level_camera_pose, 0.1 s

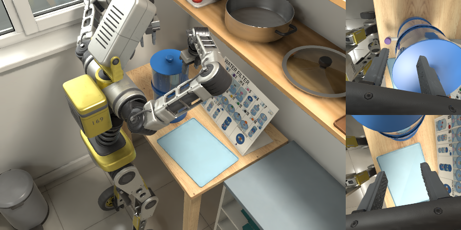R 72 962 1100, -14 97 22, 85 0 53, 52. L -116 964 1281, 1 100 0, 95 -1 30, 44. Base. Camera 2134, 0 75 66, 100 0 0
R518740525486597522585500553052 L471741570501600500595499530044 B500500500

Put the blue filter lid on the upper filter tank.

L465742573500600500595500530044
